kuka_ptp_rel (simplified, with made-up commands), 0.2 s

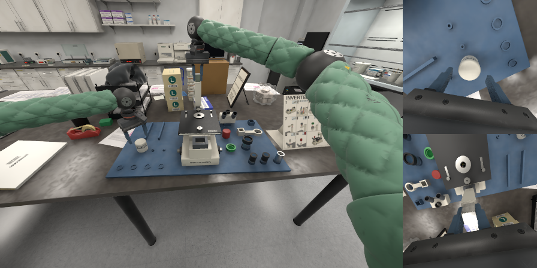R joints 104 18 -86 71 100 -102 53, 904 1 1225, 0 0 -100, -2 100 0, 26. L joints 98 60 -98 115 92 -87 102, 699 310 990, 0 0 -100, -73 69 0, 76. Torso joints 646. Base. Head -1 36. Camera 153 2 1420, 80 -2 -60, -3 -100 0

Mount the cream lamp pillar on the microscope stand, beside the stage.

R: PTP_REL {A1 -0.77, A2 0.26, A3 -0.06, A4 0.61, A5 -0.53, A6 0.56, A7 0.21}
R: GRIP(0.3)
